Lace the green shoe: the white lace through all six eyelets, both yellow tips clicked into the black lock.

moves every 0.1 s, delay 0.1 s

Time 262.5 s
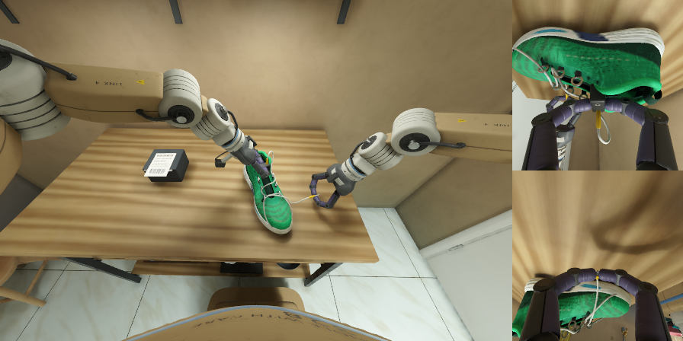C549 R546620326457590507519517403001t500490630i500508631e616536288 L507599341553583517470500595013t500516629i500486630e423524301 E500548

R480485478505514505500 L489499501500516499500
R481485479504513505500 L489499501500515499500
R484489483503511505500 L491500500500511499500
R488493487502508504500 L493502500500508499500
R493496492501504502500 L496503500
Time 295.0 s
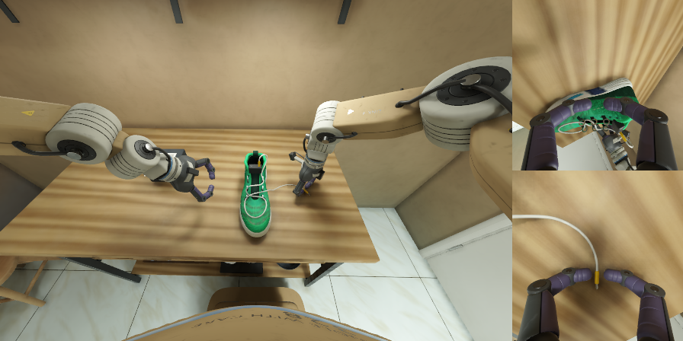C549 R544631341500600500574500568015t500484630i500516631e573530303 L468606331543582538501458591015t500516630i500484631e390524289 E500548

hold
Rt500506500i500495500
hold
Ri500494500
Rt500503500i500494500
Rt500503500i500494500
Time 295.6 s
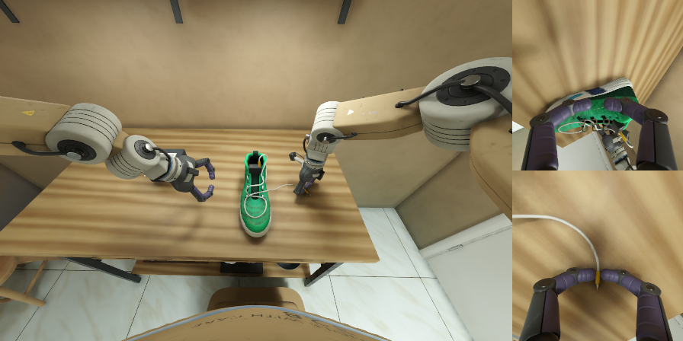C549 R545631341500600500574500568005t500490630i500511631e573530303 L468606331543582538501458591015t500516630i500484631e391524289 E500548

Rt500503500i500494500
Rt500500498i500497497
Rt500501497i500495495
hold
Rt500504498i500495497
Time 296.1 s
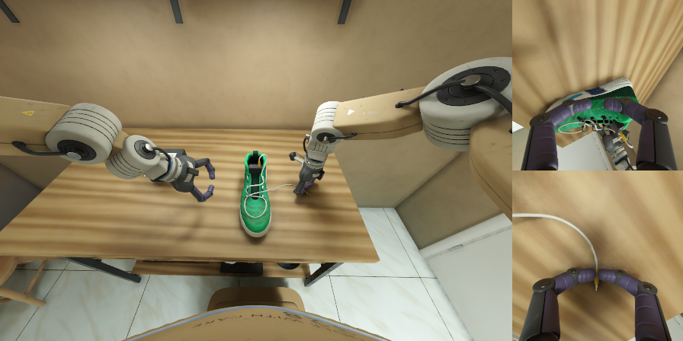C549 R545631341500600500574500568001t500490629i500507630e573530303 L468606331543582538501458591015t500516630i500484631e391524289 E500548

Rt500505498i500494498
hold
hold
R500497499 Lt500499499i500502499
R500495499500501500500 Lt500497499i500505498
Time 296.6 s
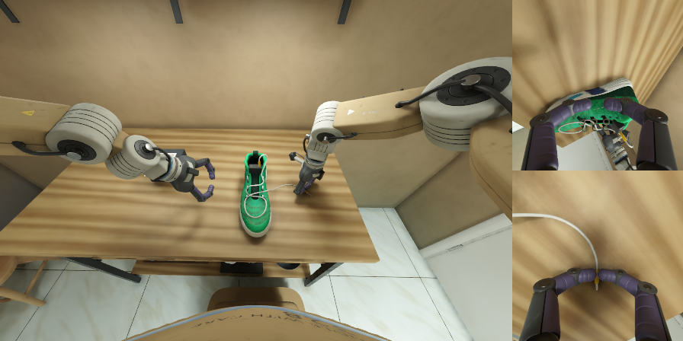C549 R545631341500600500574500568001t500490630i500508631e573530303 L468606331543582538501458591015t500516630i500484630e391524289 E500548

R500489498501505501500 Lt500499500i500502500
R500484497502511503500 Lt500497499i500504498
R498479497503521505500 L502498498t500501501i500498501
R495476496504531508500 L505498498500499501500
R492478494504538510500 L511497498
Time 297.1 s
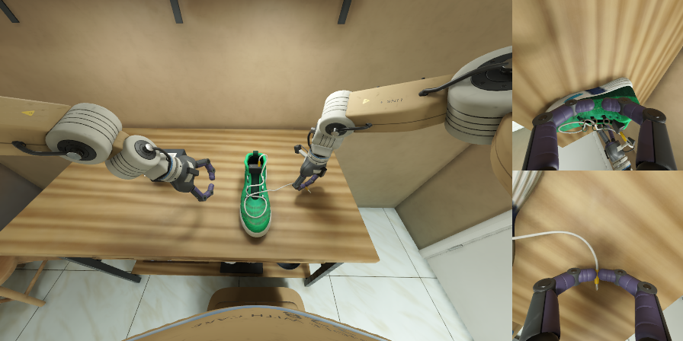C549 R543624341495600505588502548001t500490630i500508631e578526302 L468606331543582538501458591010t500514629i500487629e391524289 E500548

R489481493504543512500 L517496498499498502500i500499501
R485487491503544515500 L524496497499498503500
R482491490501545517500 L530495497499497503500
R481493490499544518500 L533495496499497503500
R481494490498543519500 L533494496499497503500
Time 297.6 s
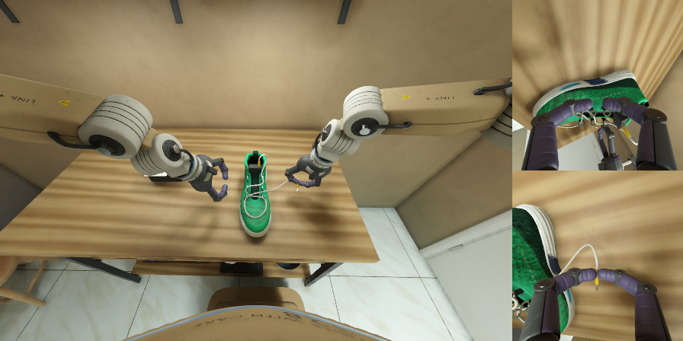C549 R535616337479596520592526471001t500491630i500508631e593527299 L480604330538584538498459591013t500515630i500485631e403520295 E500548

R480495490497543521500 L533494496499497504500
R480495490496542521500 L532495496499497504500e544490505
R480495490495539522500 L531496496499497503500
R480495490495535522500 L528497496499498502500
R482496492495527518500 L522501497499498502500
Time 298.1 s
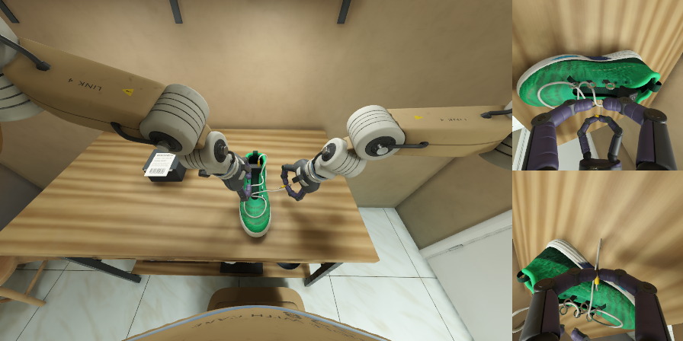C549 R523614333465586536530547417001t500491630i500508631e599536298 L497602328530588538496461592013t500515630i500486631e427515299 E500548

R482498493496519512500 L514505498
R484499494498510507500 L507508498
R487500495t500504498i500493495 L502509498500500500500
R490500496 L500507499
R495499498500500500500 L499504499
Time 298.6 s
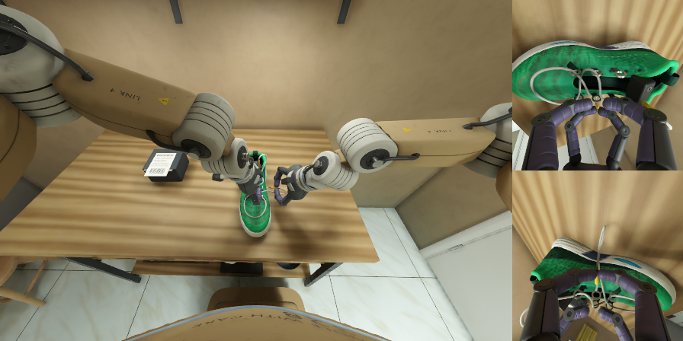C549 R515613330460582541501545411001t500491630i500508631e596541299 L503607328528589537495463593013t500515630i500486631e436518300 E500548

R497499499 L499502499
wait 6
R499498499
hold
hold
hold
R498498498500501499500
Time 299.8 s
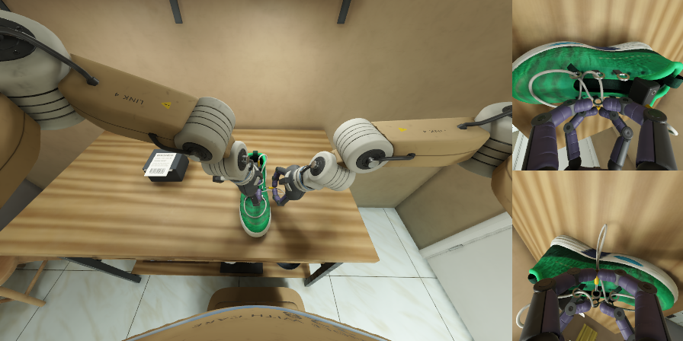C549 R514613330460582541501545411001t500491630i500508631e594541300 L503608328528588537495462593013t500515630i500486631e436519300 E500548

R496498498500502498500
R495497498500502497500
R494496498500502497500 L500500499
R492495498500502498500 L500501500
R492496497 L500501500
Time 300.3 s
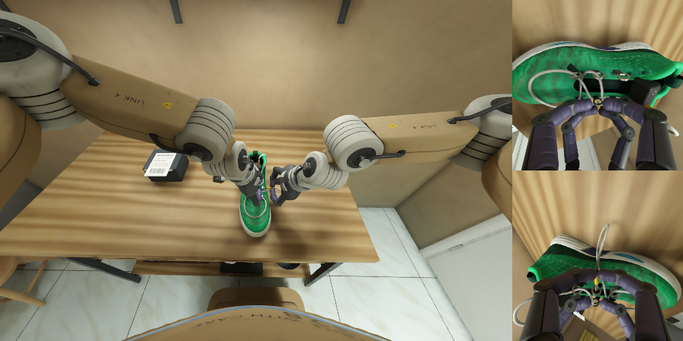C549 R512613330465583542500545411001t500491630i500508631e589539301 L503608328528588537495462593013t500515630i500486631e436519300 E500548

R492496497 L501502500
R492495497 L501502500500501500500
R492496497 L501502500
R493496498 L500501500
R494496498 L500500500
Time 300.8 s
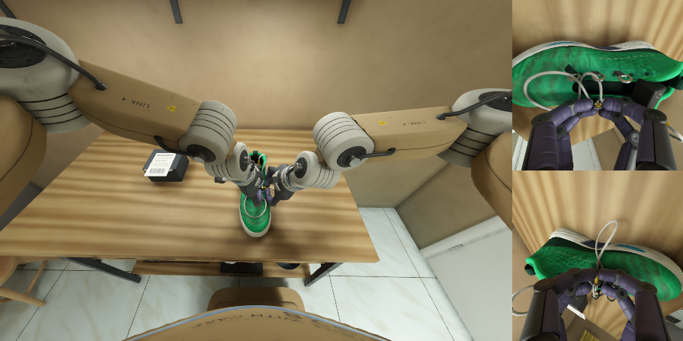C549 R508611329465584542500545411001t500491630i500508631e584538302 L504610329528589537496463593013t500515630i500486631e437521301 E500548

L500500500
R498498499
hold
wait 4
Lt500495500i500505500
hold
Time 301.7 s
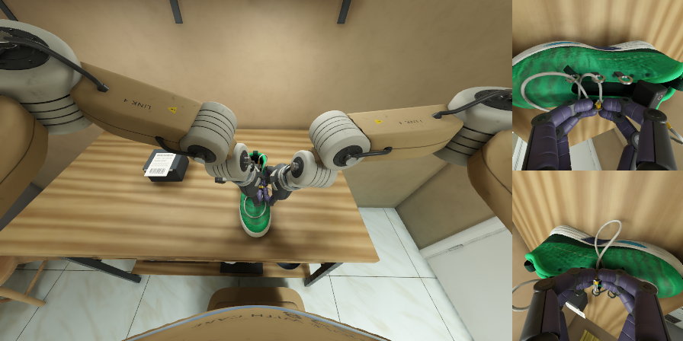C549 R507611329465584542500545411001t500491630i500508631e582537303 L504610329528589537496463593013t500515630i500486631e437521301 E500548

Lt500495500i500505500
Lt500496500i500505500
L501499498t500500499i500505499
Lt500500499i500502499
Lt500497497i500505497
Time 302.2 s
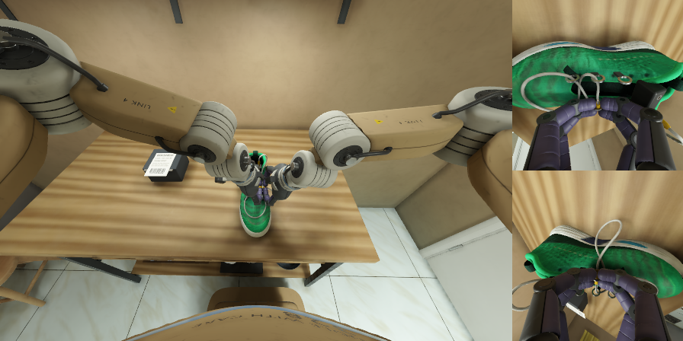C549 R507611329465584542500545411001t500490630i500508631e583537303 L504610329528589537496463593005t500512631i500491631e437521301 E500548

Lt500494497i500506496
hold
hold
Ri500493496 Li500506497
Rt500502498i500496497 Lt500494496i500508495
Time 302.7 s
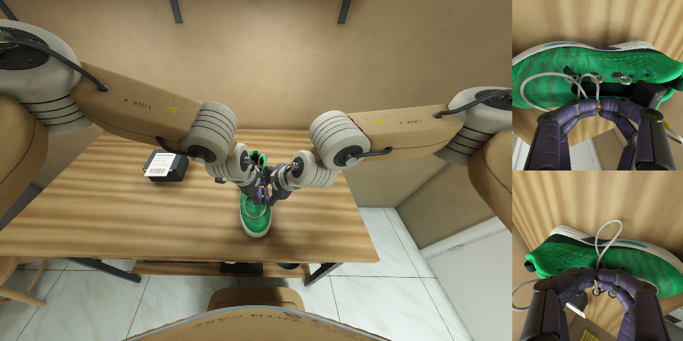C549 R507611329465584542500545411001t500490630i500508631e583537303 L504610329528589537496462593003t500511630i500492630e437521301 E500548

Rt500498499i500502499 Lt500493496
Rt500494500i500507500
Rt500493500i500508500 Li500508496
Rt500494501i500508501
Rt500495501
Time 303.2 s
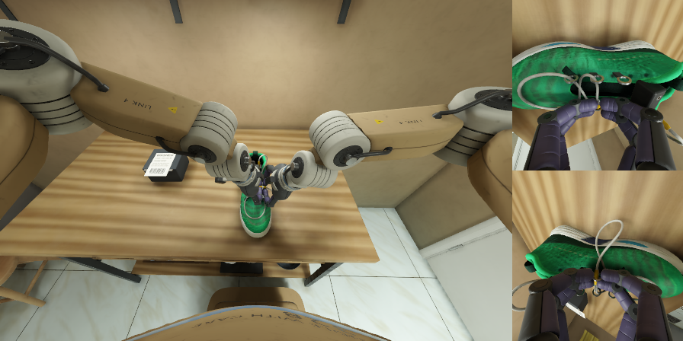C549 R507611329465584542500545411011t500486629i500513630e583537303 L504610329528588537496462593002t500511630i500492630e437521301 E500548

R500498499i500502500
hold
Rt500497502
R500497499t500497502
R501496499 L498498498
R503496498i500499500 L496498498
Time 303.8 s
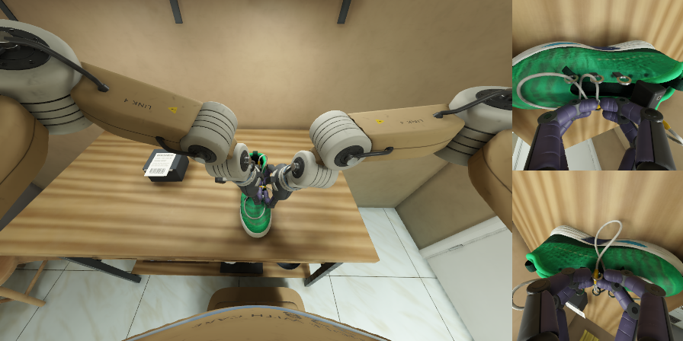C549 R507610329465584542500545411017t500483630i500516630e583537303 L504610329528589537496463593002t500511630i500493630e437521301 E500548

R506496497 L494497497500499500500
R508495497t500502499 L493496497500499499500t500497498i500504498
R510496497 L492495498
R511498497 L492495498
R510499498t500501500 L491495497i500504498
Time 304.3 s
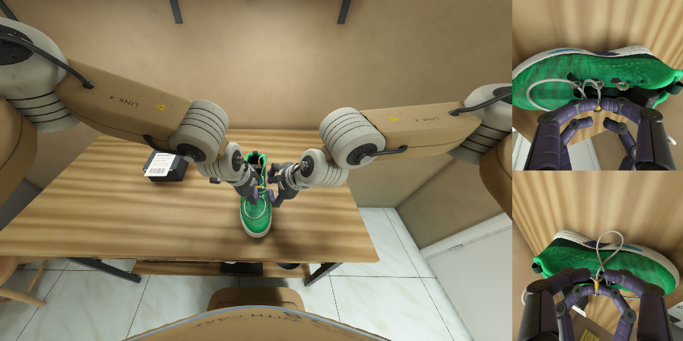C549 R511609328465584543500545411016t500483630i500515630e586536302 L501609328529588537495463593002t500511630i500492630e434520301 E500548

R508499499t500501500e508497498 L490495497
R504499499 L489494497499501500500
R501498499 L488493498498502501500
L487492500496504502500
L486491502494506502500
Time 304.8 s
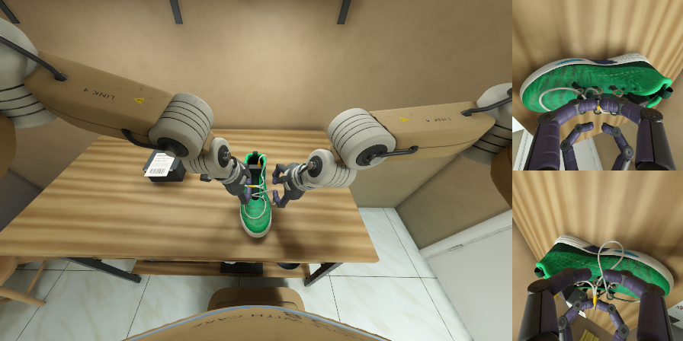C549 R514609328465584542500545411015t500484630i500515630e590535301 L495607327529589535497465593002t500511630i500492630e428518300 E500548

R502498499 L485491503493507501500e482493496
R505498499 L485492503494508500500
R511497500500499501500 L483494505495508498500
R516496501499499502500 L481499506497508496500
R520495501499499503500 L481501507498508494500
